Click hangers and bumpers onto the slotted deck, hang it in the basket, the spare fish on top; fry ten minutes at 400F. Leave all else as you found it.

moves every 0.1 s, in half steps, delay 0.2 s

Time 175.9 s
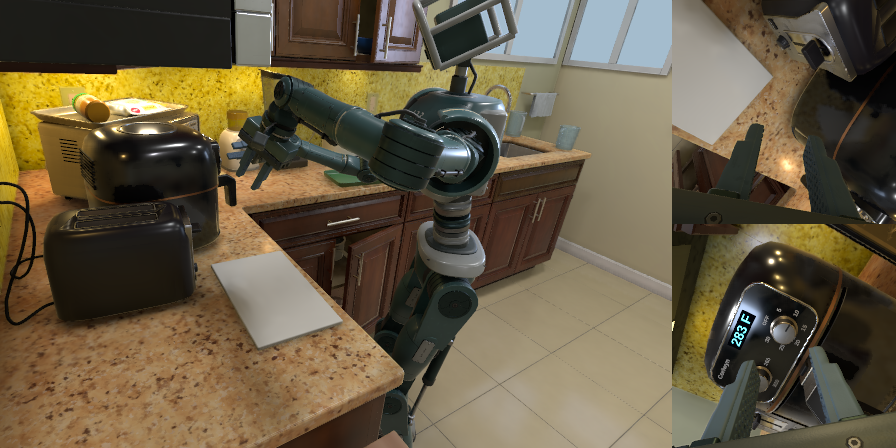C525 R430584551424500435459577549042e542605603 L459574456455587520422451538042e527534385

R500500500
hold
hold
hold
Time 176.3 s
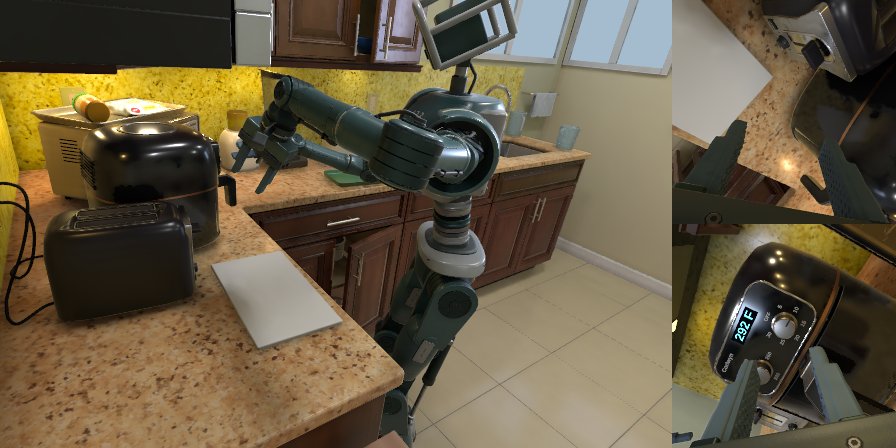C525 R431584552424500435459577548042e542605604 L459574456455587520422451538059e527534385

hold
hold
hold
hold
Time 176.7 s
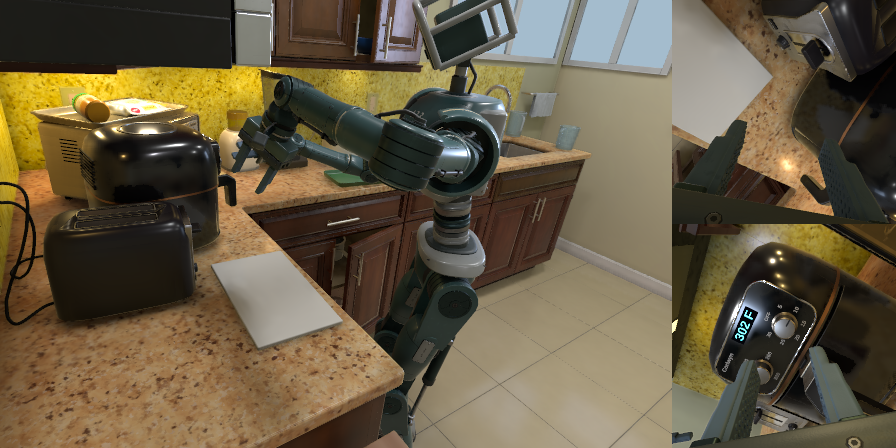C525 R431584552424500435459577548042e542605604 L459574457455587520422451538059e527534385

hold
hold
hold
hold
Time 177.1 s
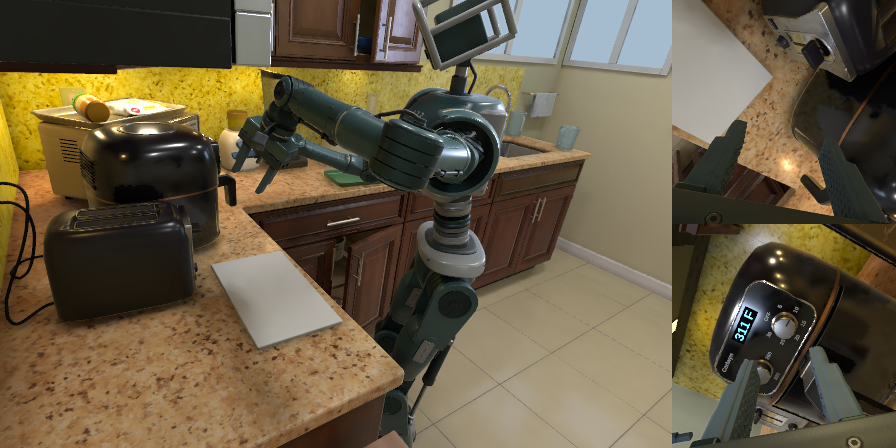C525 R431584552424500435459577548042e542605604 L459574457455587520422451538059e527534385

hold
hold
hold
hold
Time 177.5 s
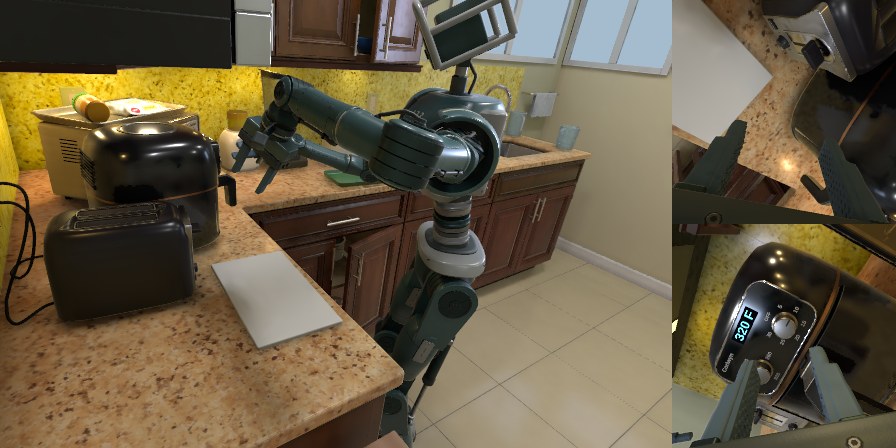C525 R431584552424500435459577548042e542605604 L459574457455587520422451538059e527534385

hold
hold
hold
hold
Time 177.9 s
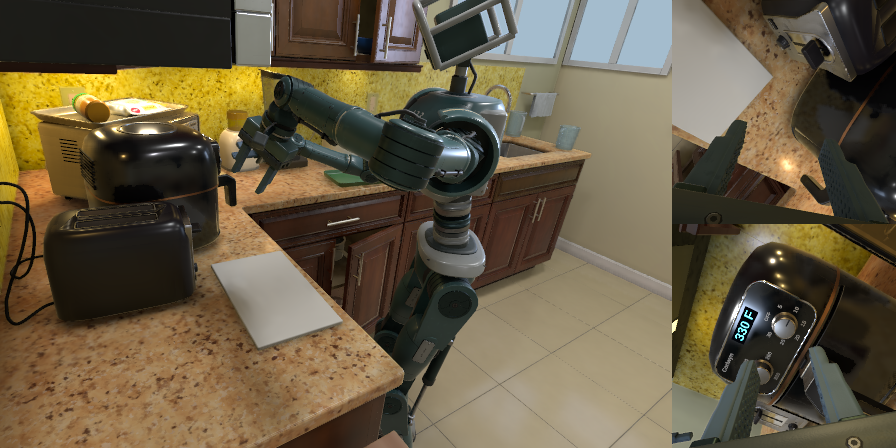C525 R431584552424500435459577548042e542605604 L459574457455587520422451538059e527534385

hold
hold
hold
hold
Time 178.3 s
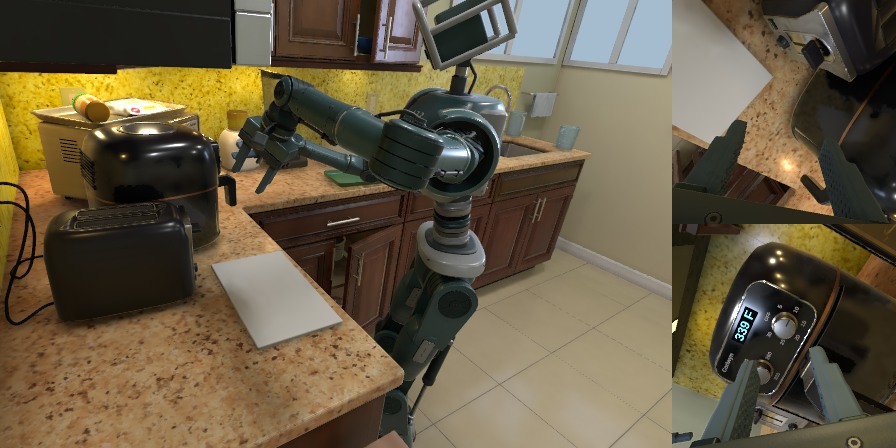C525 R431584552424500435459577548042e542605604 L459574457455587520422451538059e527534385

hold
hold
hold
hold
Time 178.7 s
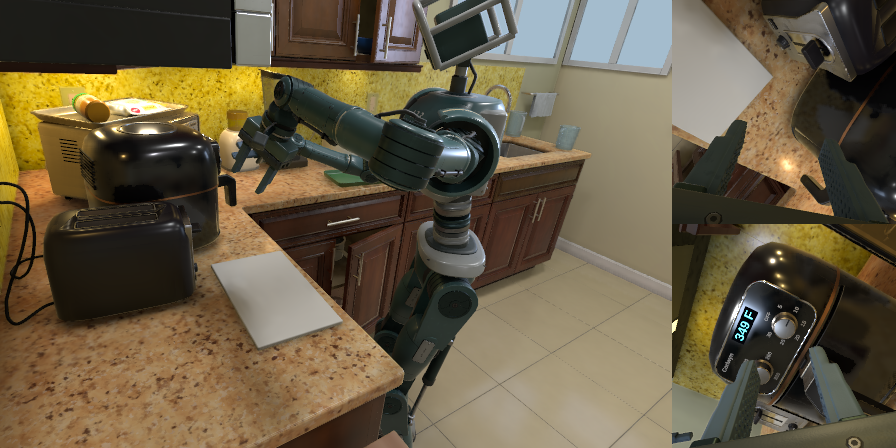C525 R431584552424500435459577548042e542605604 L459574457455587520422451538059e527534385

hold
hold
hold
hold
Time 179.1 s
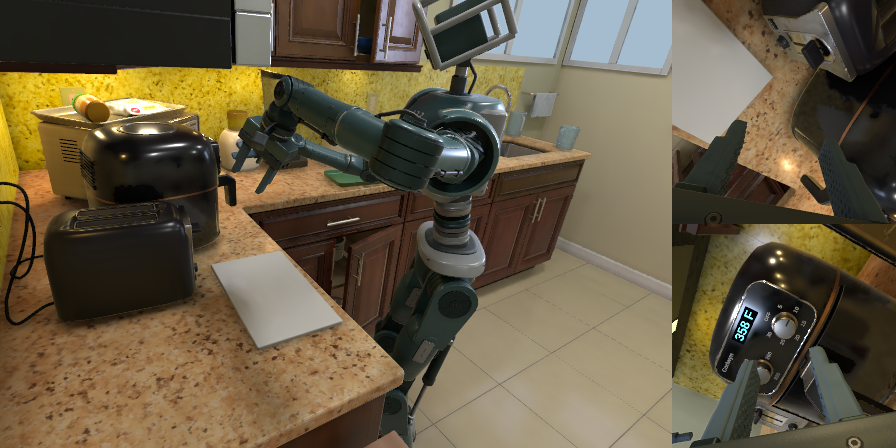C525 R431584552424500435459577548042e542605604 L459574457455587520422451538059e527534385

hold
hold
hold
hold
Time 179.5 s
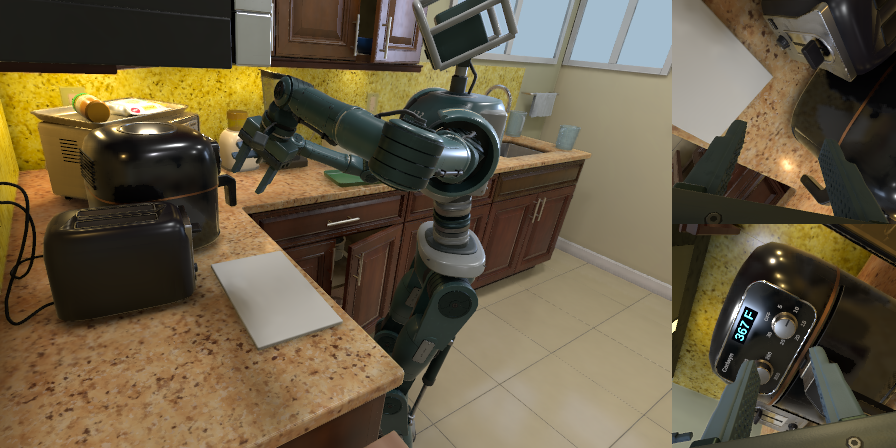C525 R431584552424500435459577548042e542605604 L459574457455587520422451538059e527534385

hold
hold
hold
hold
